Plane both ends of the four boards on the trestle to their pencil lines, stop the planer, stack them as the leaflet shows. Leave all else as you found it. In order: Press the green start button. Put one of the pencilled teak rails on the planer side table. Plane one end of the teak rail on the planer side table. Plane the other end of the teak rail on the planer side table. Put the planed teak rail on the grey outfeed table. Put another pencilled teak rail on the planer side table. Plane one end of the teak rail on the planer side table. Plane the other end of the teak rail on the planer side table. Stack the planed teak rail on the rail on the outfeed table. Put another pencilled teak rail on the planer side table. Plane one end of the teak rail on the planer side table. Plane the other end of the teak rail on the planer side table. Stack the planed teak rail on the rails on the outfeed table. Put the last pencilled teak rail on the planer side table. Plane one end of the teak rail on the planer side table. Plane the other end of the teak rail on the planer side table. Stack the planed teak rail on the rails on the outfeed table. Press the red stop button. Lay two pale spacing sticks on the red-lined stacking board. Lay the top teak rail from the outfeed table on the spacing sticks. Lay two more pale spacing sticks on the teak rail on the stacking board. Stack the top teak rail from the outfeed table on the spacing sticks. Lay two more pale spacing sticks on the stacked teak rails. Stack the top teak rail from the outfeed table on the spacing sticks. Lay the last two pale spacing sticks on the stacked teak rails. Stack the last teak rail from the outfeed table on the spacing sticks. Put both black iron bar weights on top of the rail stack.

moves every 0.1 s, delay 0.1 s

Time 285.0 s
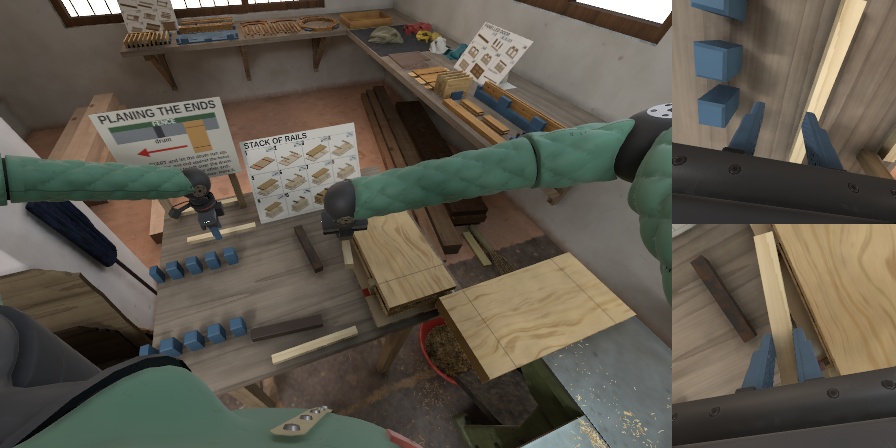C549 R510655376506594535600492504021e622560338 L401686402500600500470500595042e328562322 E516549

R559493488502534496500 L494512516
R551500487505535497500 L494512516
R543507487506535497500 L496512512
R536511487507534497500 L498511508
R534515486508534497500 L497511505
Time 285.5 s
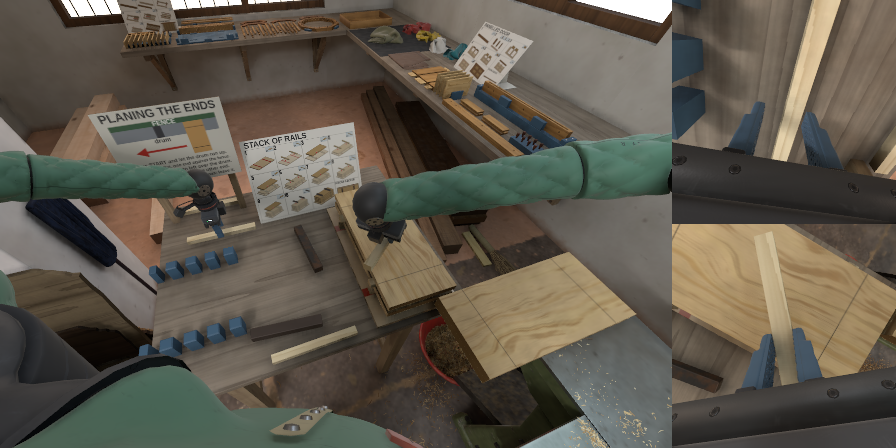C549 R538654370531591528582490444021e636560330 L398694410501600500470500595042e332565328 E516549

R532517486509534497500 L498511503
R532519486509534498500e506526492 L499509503
R529522487509531498500e503526493 L500507502
R519531490506521498500 L500504501
R508536495502509499500 L500502499
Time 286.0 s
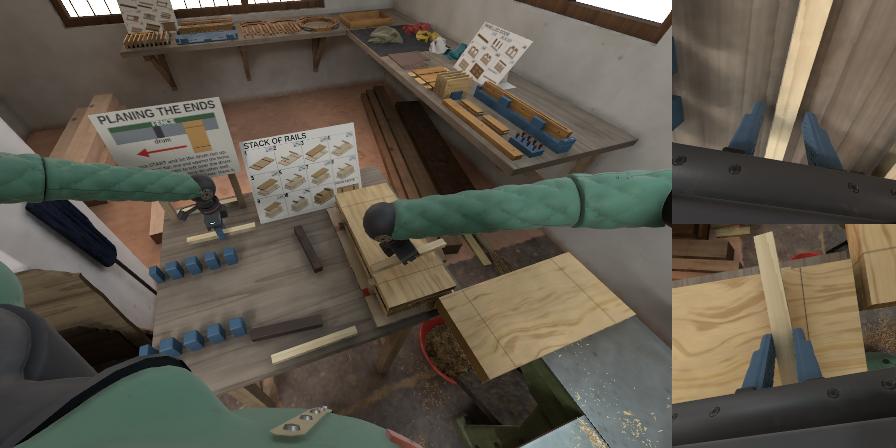C549 R554666363549585518535499406021e641573324 L397700412500600500470500595042e335567332 E516549

R502526498 L501501499
R500511499500500500521 L501501499500500500460
R500503498 L501499499500500500460
L501498498500500501460
L501498499500500501472
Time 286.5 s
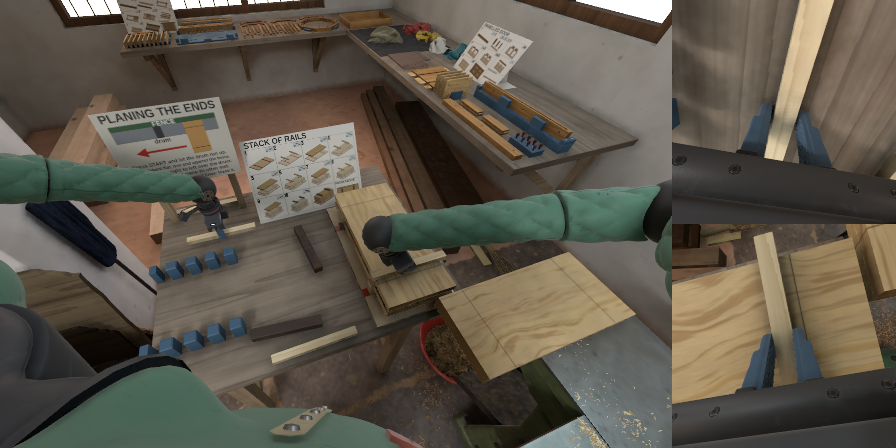C549 R555675363551585516531500405021e640580324 L397701412500600500469500595022e335568332 E516549

L501498499500500500500
hold
L500498499
hold
R501496499 L500496498e506499508
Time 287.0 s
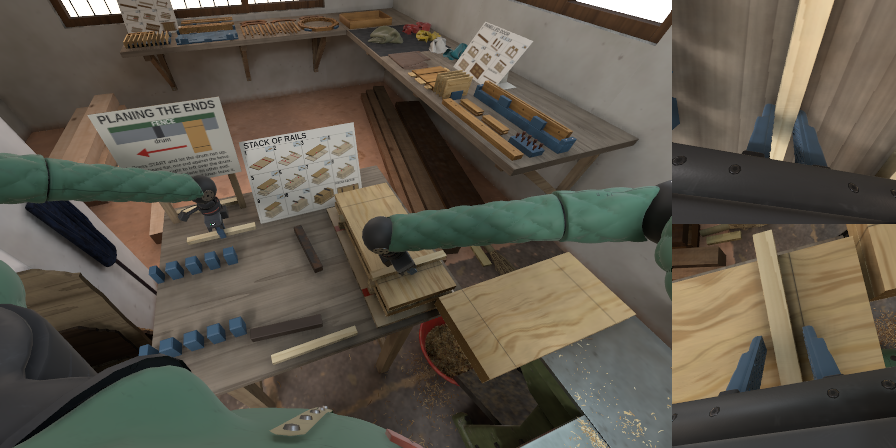C549 R555675362550585516531499405042e640581323 L397701412500600500470500595021e335568332 E516549

R501486499 L501486497
R504475497501502501540 L503474494
R519471489501510505540 L508467477
R536473481502520509540e539493468 L513464462
R551484474502527512540e551498452 L512464467
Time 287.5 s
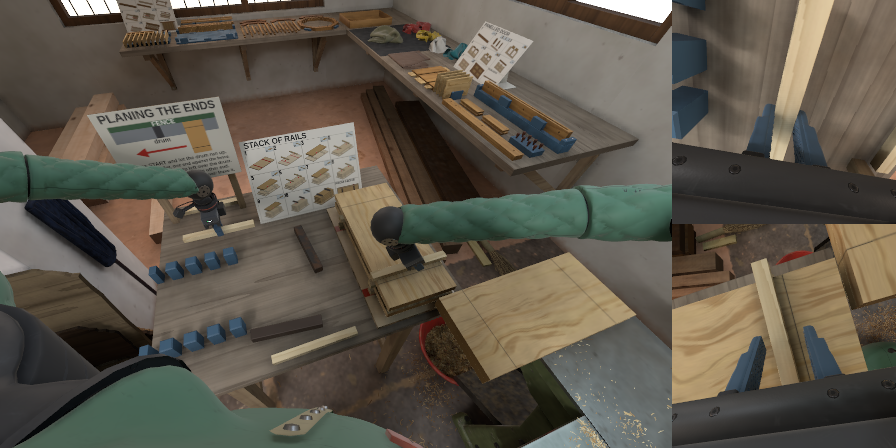C549 R560666359548587512521502402054e646577319 L400691405500600500469500595021e332564327 E516549

R556496472502530513540e553505442 L507470482
R558502470502531513527e551506435 L503483493
R556502469503529511500
R555501466503528510500
R552500462504526509500
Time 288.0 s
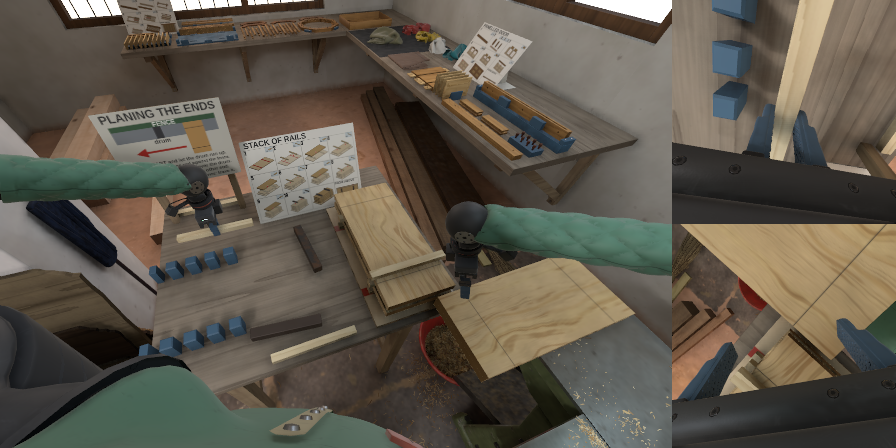C549 R586664347530595497470506405110e674577286 L401681400500600500469500595021e326561321 E516549

R551498459504524507500e532493425
R551498458504524506500e527488425
R553499457504524506500e522486422
R552499458505523506500e516485421
R552499459505523507500e510483421
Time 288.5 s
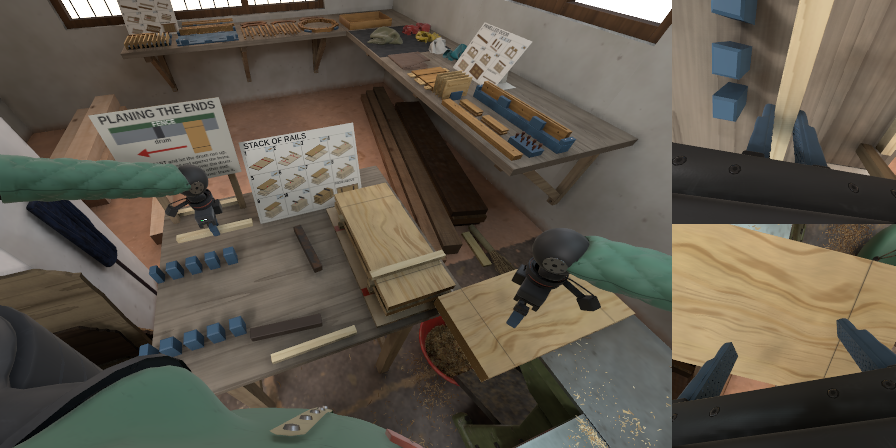C549 R617664323513599494426505433110e691572242 L401681400500600500469500595021e326561321 E516549

R552499459504523507500e505481422
R549501461504521506500e500481430
R546505463504520505500
R528512477503513503500
R509516492
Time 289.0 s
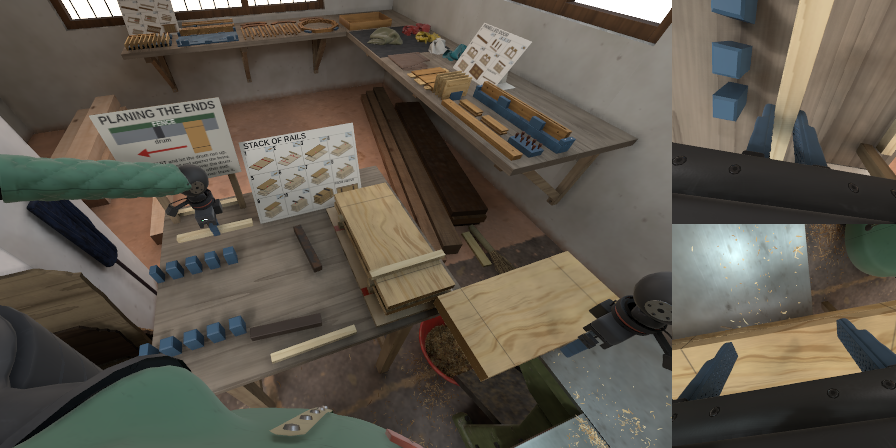C549 R641665304501600499407500464110e693561200 L401681401500600500469500595021e326561322 E516549

R501511500
R499504500
hold
hold
hold
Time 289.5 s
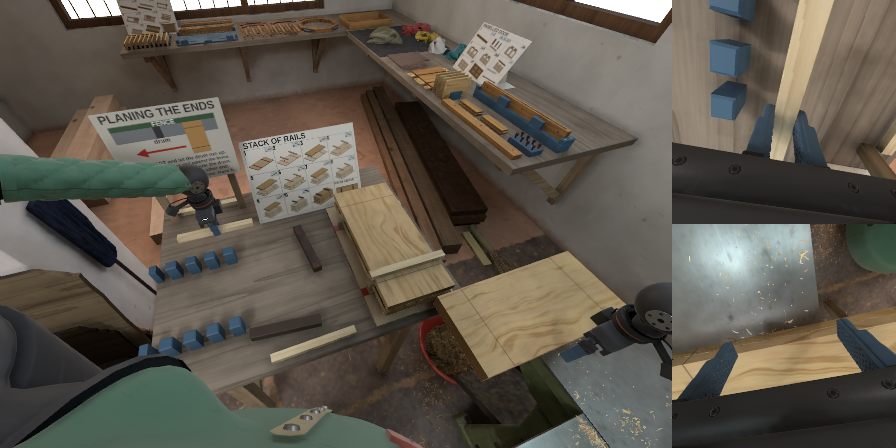C549 R643670302500600500405500468110e692561198 L401681401500600500469500595021e326561321 E516549

R500499499
L500498499
R500500501
hold
hold
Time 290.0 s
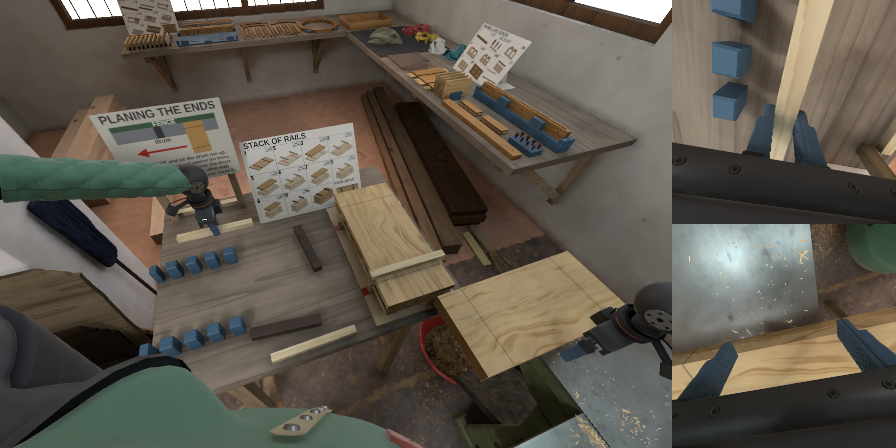C549 R643670303500600500405500468110e692562199 L401681401500600500469500595021e326561322 E516549

hold
L511496500501500500500
L526493504501499500500
L544490508501499501500e521501533
L555487511502499501500e528499541
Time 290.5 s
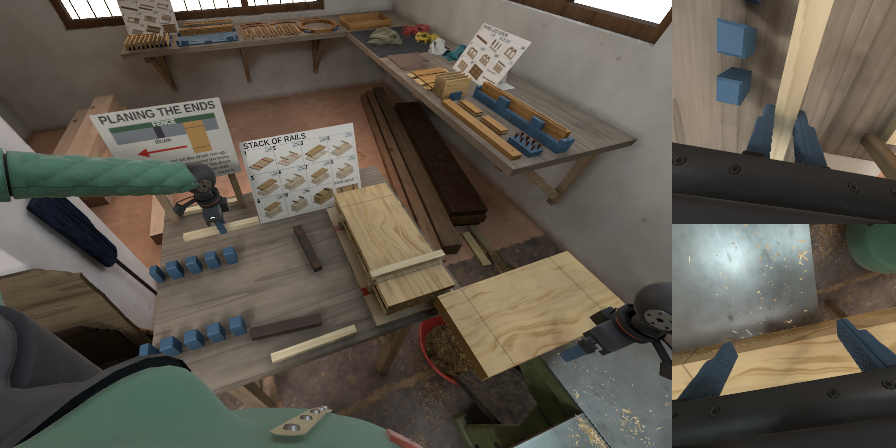C549 R644670303500600500405500468110e693562199 L406679402500600501469500595021e328562325 E516549

L563486513502498501500
L563486512502498501500
L563486511
L563486511502499500500e542502544
L563488512e546502544
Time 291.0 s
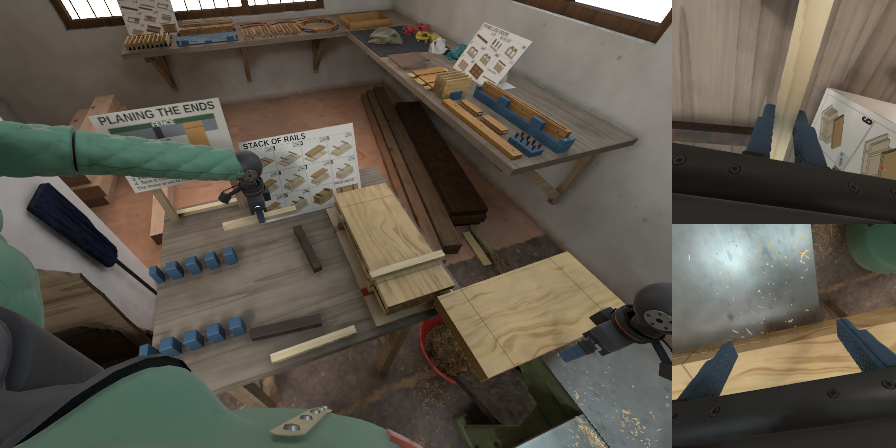C549 R643670302500600500405500468110e692562198 L441673408498600503466496594021e343562345 E516549

L564489513501499500500e549502543
L563490513e552503541
L562492512e552505537
L563492513500501499500e555506535
L561493512499501499500e556506532
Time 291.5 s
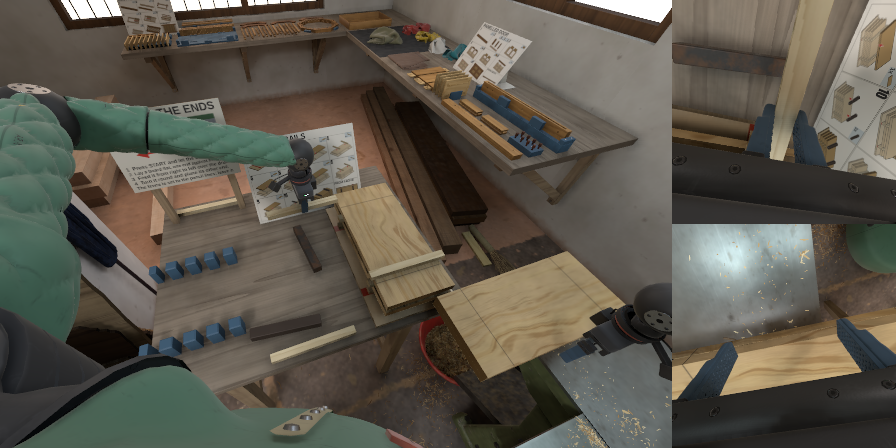C549 R643670302500600500405500468110e692562198 L476668415498600504465495594021e367563366 E516549

L562494512499501499500e559507530
L563495513499501499500e560507527
L561494513499501499500e560509523
L563495513499502498500e563509521
L560500512499502498500e562510517
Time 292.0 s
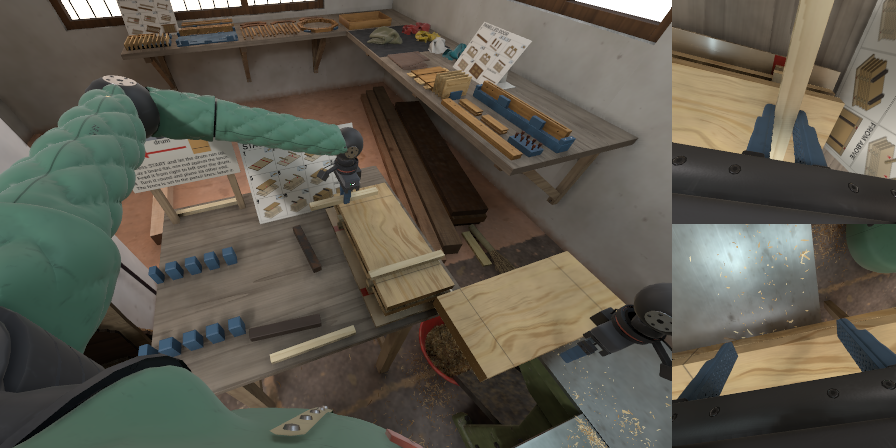C549 R643670302500600500405500468110e691561198 L511666423499600501467498594021e397565380 E516549

L556504511499501499500
L534518507
L512530502
L499525500
L497511500500500499521
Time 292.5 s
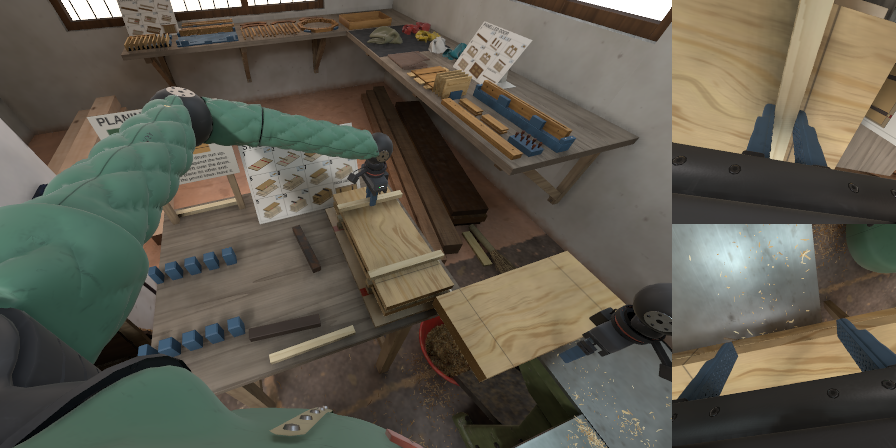C549 R642670302500600500405500468110e690561198 L530674427499600500468500595021e418572385 E516549

L498502499
hold
hold
L499497499
L498486500e505494502
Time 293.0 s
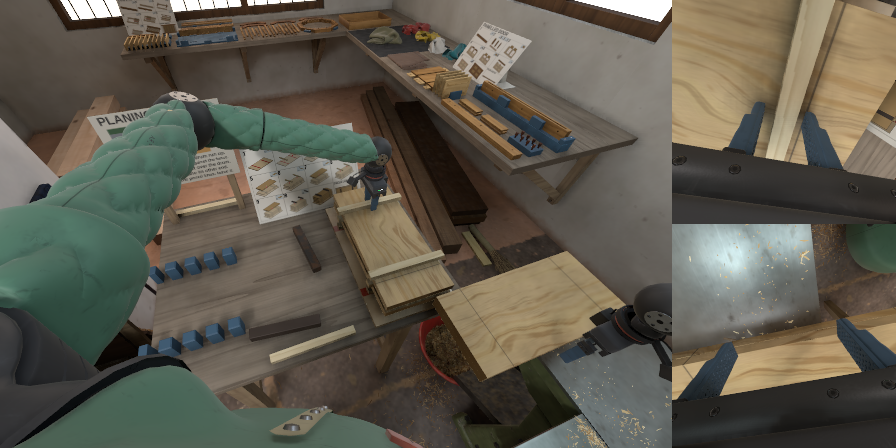C549 R642670302500600500405500468110e691561198 L530677427500600500468500595042e420575385 E516549

L501474498501502500540e505487503
L515468487501509500540e513486504
L532471475500516500540e527492505
L545482467499522500540e538497505
L551493463500525500530e546504504
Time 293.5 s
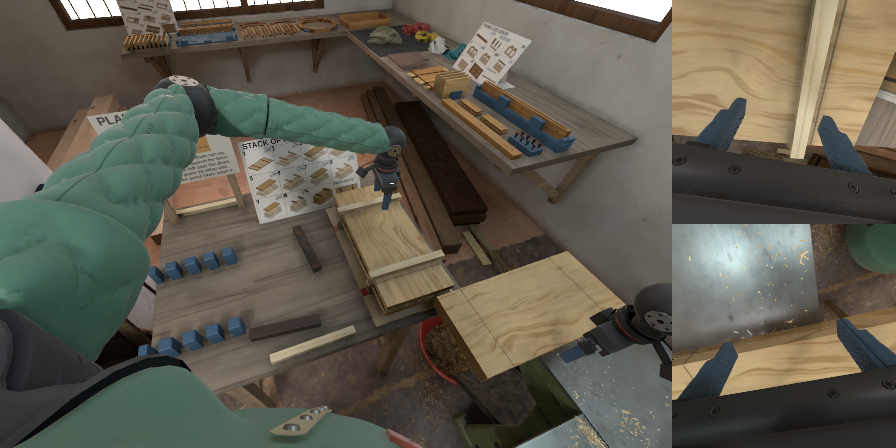C549 R642670302500600500405500468110e691561198 L541664420500600500485500599091e423568386 E516549

L553498461500526500500e551505503
L552499461500526500500e552506501
L552498461500527500500e555506499
L552498461500527500500e554508496
L554498460500527499500e557508494
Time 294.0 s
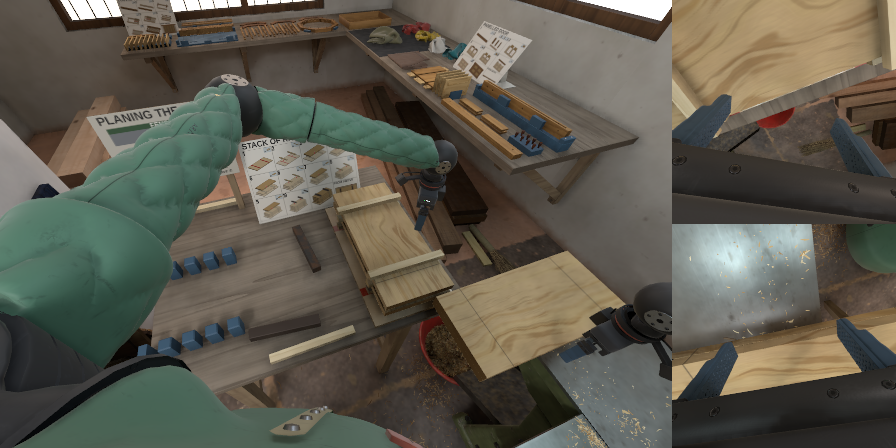C549 R642670302500600500405500468110e690561198 L569664399500600500535500594110e446568387 E516549

L553498461500526499500e558507492
L554497461500527500500e558507489
L553498461500527500500e558508486
L554498460500527500500e560509482
L552499462500526499500e558510480
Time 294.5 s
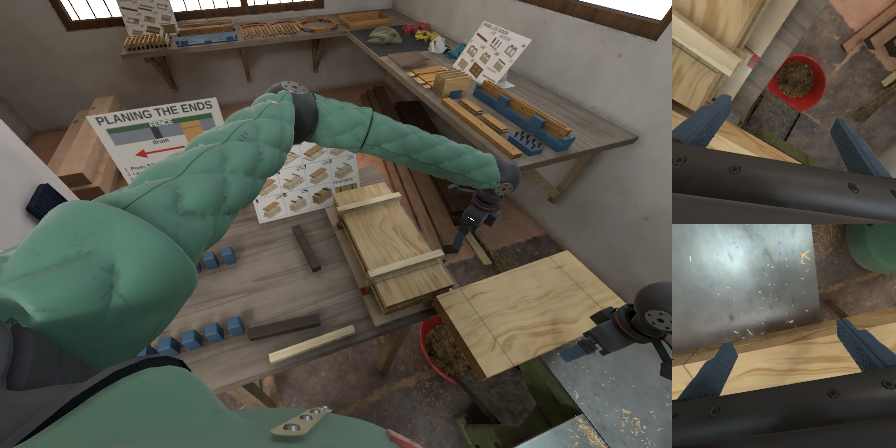C549 R642670302500600500405500468110e690561198 L596663380500600500573500568110e475569383 E516549

L551501462500525499500e558511477
L545505466501523499500e553513476
L528510478501514499500
L509515492500505500500
L498511500
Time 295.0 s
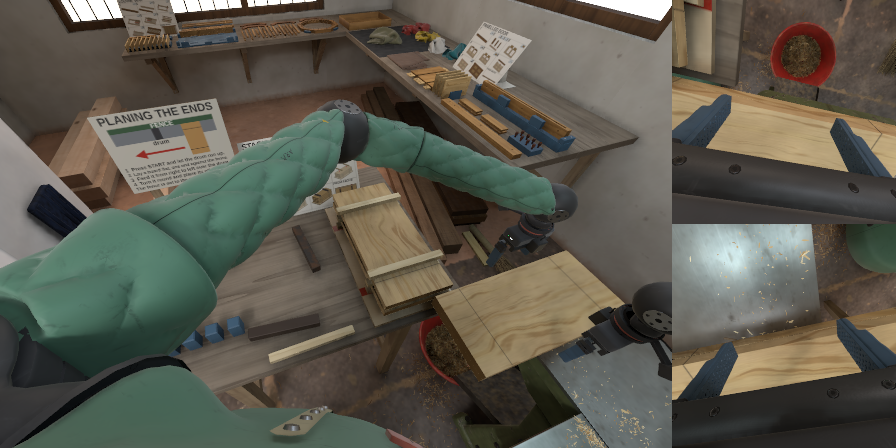C549 R641670302500600500405500468110e689561199 L620668362500600500595500532110e498573374 E516549

hold
hold
hold
hold
hold
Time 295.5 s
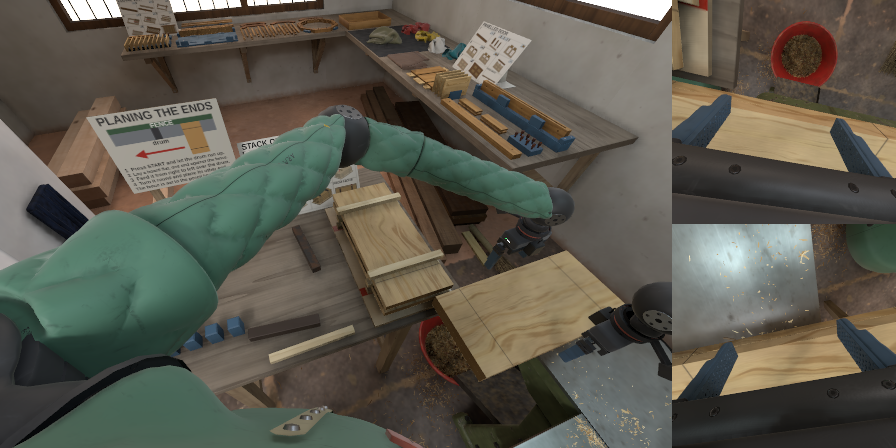C549 R641670302500600500405500468110e690561198 L620670362500600500595500532110e499576372 E516549

hold
L498499501
hold
L498498500
hold
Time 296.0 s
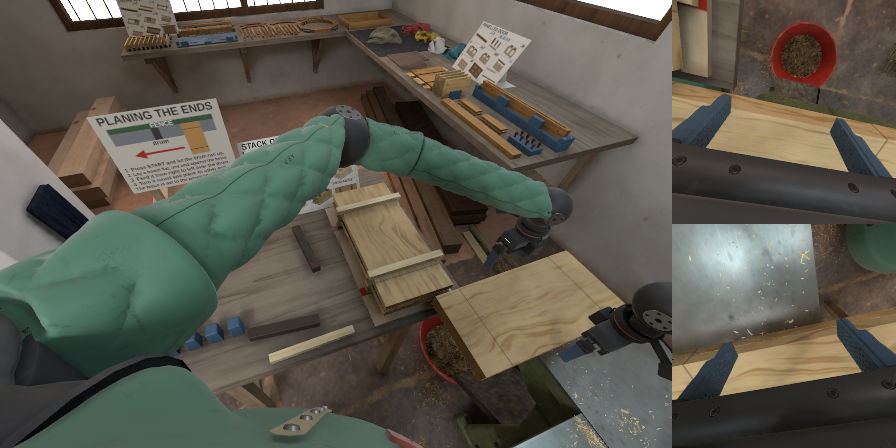C549 R641670302500600500405500468110e690562199 L620670363500600500595500532110e499576373 E516549

hold
R498507499 L499507499
R497516500 L499517499
R497523502 L499524497
R496524505 L500524494e512517490
R495516509 L502516490
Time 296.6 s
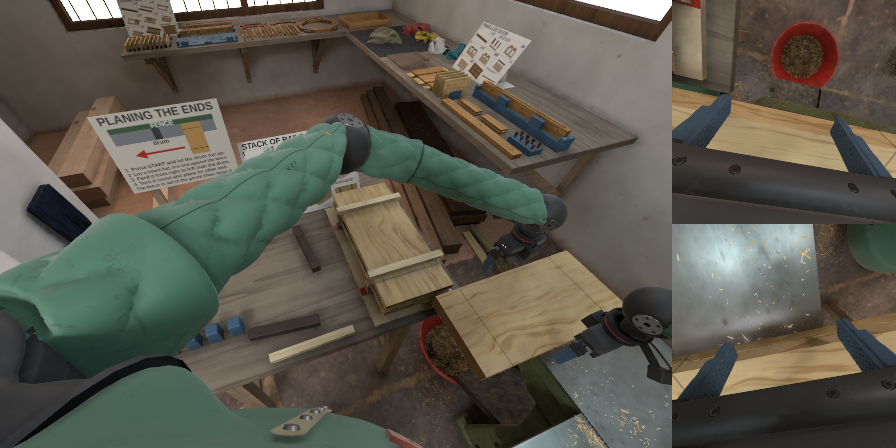C549 R641677303500600500405500468110e690564202 L620677363499600500595501532110e500580371 E516549

R495504511500500500500 L503503488
R495498508 L502497489
R495496508 L502495489500500499500
R495486508 L502486488
R494474509502499500500 L500474489499499499500
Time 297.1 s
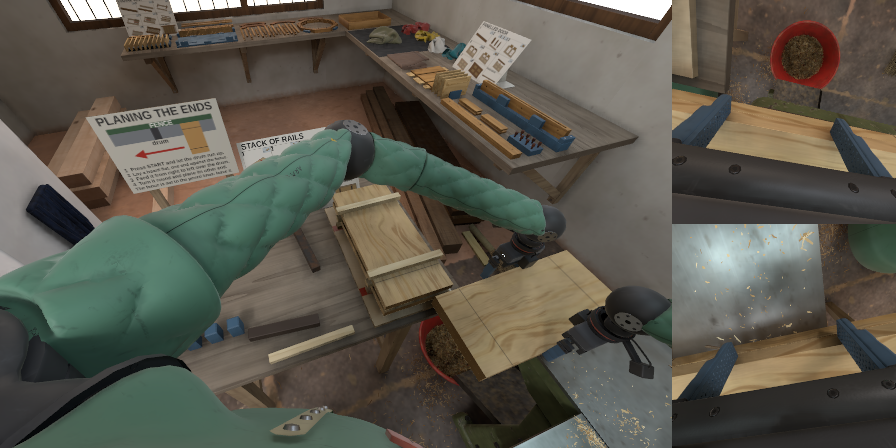C549 R639681305500600498405500468110e690566207 L621681360499600501595500532110e502581370 E516549

R490464516502495501500 L489464493498495499500
R485462525502490501500 L474463497498489499500e479484513
R478472535503484501500 L460474502498484498500e466487517
R474485541503481501500 L453487505498481498500e461497516
R471492545502480501500 L450493506497480498500e456500515
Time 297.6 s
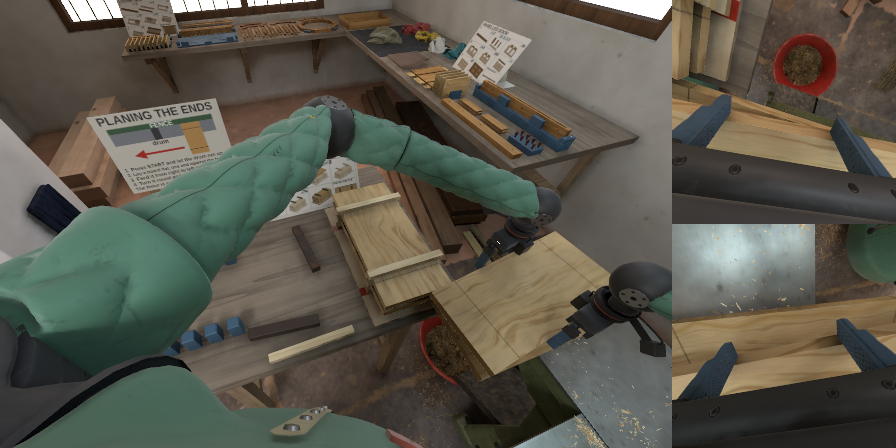C549 R635669312501600498411500454110e690565211 L609668364499600502589500546110e489572378 E516549

R469492547502479501500e497508558 L450493505498479498500
R467491549502478502500e495508559 L450492504498478498500
R464490550502477502500 L450491503498477498500
R460491550502478502500 L451491503498478498500
R457491551503478502500 L452491504498478498500
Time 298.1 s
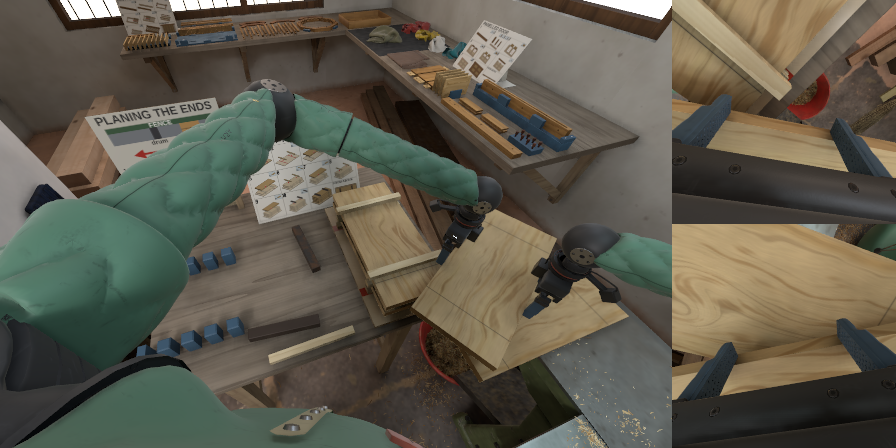C549 R624667334502600497437499423110e689570236 L579667370498600502563500577110e461569385 E516549

R455492551503479502500 L454492504498478498500e455500503
R455493550502479502500e479507564 L458493505499479498500e460500501
R453494550502480502500e476506564 L460493506499480498500e460502499
R452494548502481503500e473507561 L463493506499480497500e461502498
R450494547502481503500e471508559 L464494506499481497500
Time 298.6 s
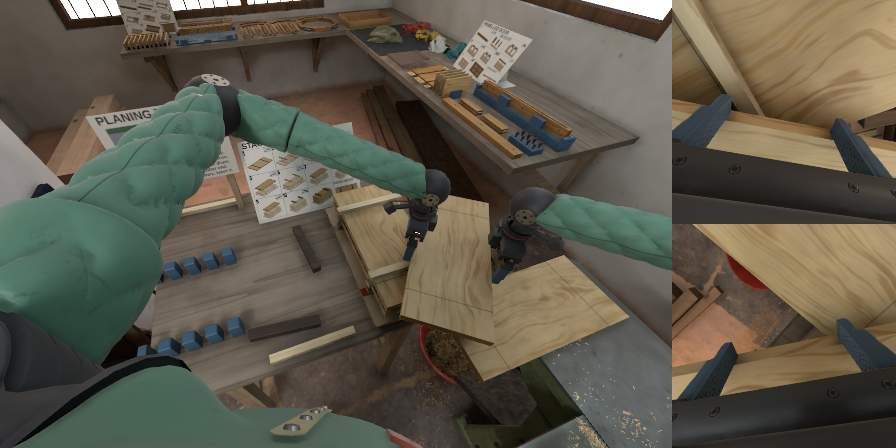C549 R609666357502600498468499405110e682573267 L554666375498600502532499595110e434567386 E516549

R450494545502482502500e468509557 L467494507499482497500
R448494544502482502500e465507557 L467494508499482497500
R447494543501482503500 L469493508499482497500
R447495541501483503500 L471494509499483497500
R447495540502483503500 L473494510500483497500
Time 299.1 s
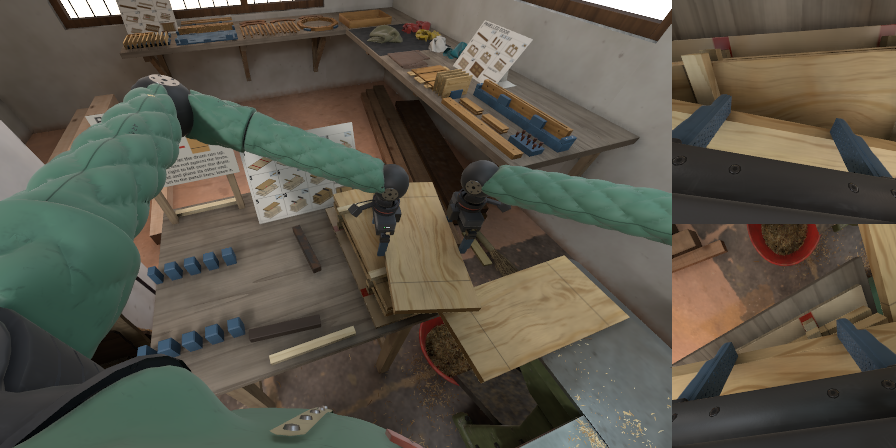C549 R589666381503600499502499400110e667575294 L531666380498600501498499600110e412567383 E516549

R448497537502484503500 L475496511500484497500
R452500531501486503500e459508541 L480498510500486497500e480503493
R466506517501492503500 L491504507500492497500
R481510504 L503508504500497497500
R489509496 L510505501
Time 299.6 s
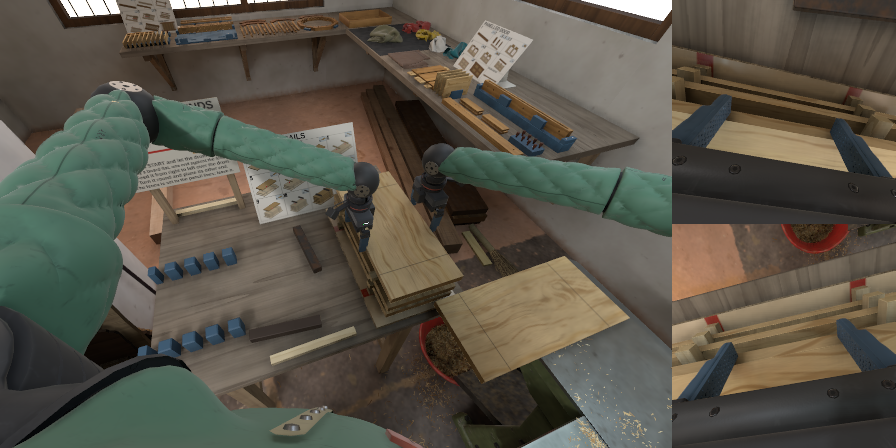C549 R570668402502600499530499405110e651578312 L515669384497600500469499595110e398568378 E516549

R490502495 L511499501
hold
hold
R498497499 L498497498
R507494502 L490494495
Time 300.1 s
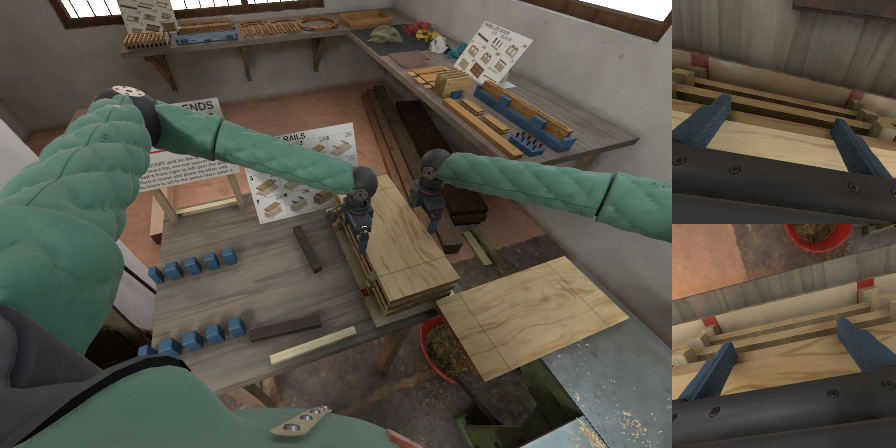C549 R569672403502600500531499405110e650580313 L514672385498600500469499595110e398570378 E516549

R509484502500500502500 L489486495
R503475498500500501460 L493476497500500499460e494489499
R491467488500500500460e500486504 L484469503503499500460
R478466477500500500460 L469469509506499501460
R465478464499501500460 L453484514508499502460
